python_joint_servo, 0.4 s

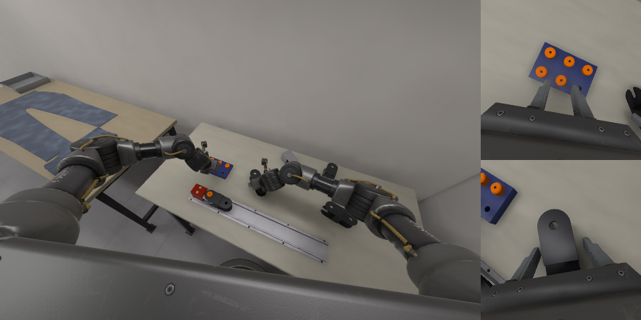R joints 49 17 -80 85 -44 -50 -83, 548 -31 32, 44 23 -87, 46 -89 0, 82. L joints 63 34 -91 93 -50 -43 -54, 585 210 71, 47 -5 -88, -11 -99 0, 40. Torso joints 916. Base. Camera 125 9 745, 61 7 -79, 12 -99 0
right.servo_j([0.859, 0.290, -1.389, 1.484, -0.768, -0.864, -1.446])
right.gripper.move(0.082)
left.servo_j([1.094, 0.592, -1.580, 1.624, -0.877, -0.747, -0.937])
left.gripper.move(0.040)
torso.move(0.916)
base.move(0.000, 0.000, 0.000)

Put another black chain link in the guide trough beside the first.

right.servo_j([0.858, 0.290, -1.390, 1.486, -0.768, -0.865, -1.445])
right.gripper.move(0.039)
